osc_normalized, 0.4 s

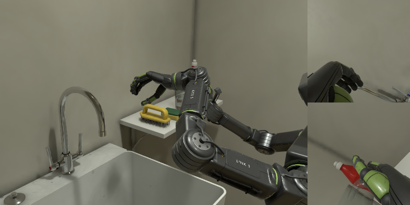R 673 -302 1066, 96 -7 26, -7 -100 3, 0, tips 65 95 80, 23 80 105, 5 84 111, -13 78 106, -31 68 91. L 584 231 1170, 54 47 -69, -83 16 -54, 36, tips 15 -22 124, 21 -72 126, 4 -73 125, -12 -73 122, -28 -75 110. Camera -95 1032 1520, 58 -75 -33, -79 -61 0

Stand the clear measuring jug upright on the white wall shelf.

[-0.191, -0.085, -0.011, -0.017, -0.011, -0.013, 1.00, 0.000, 0.000, 0.000, 0.000, 0.000, 0.000, 0.000, 0.000, 0.000, 0.000, 0.000, 0.000, 0.000, 0.000, 0.000, 0.001, 0.002, -0.001, 0.000, 0.000, 0.000, 0.25, 0.000, 0.000, 0.000, 0.000, 0.000, 0.000, 0.000, 0.000, 0.000, 0.000, 0.000, 0.000, 0.000, 0.000, 0.000]
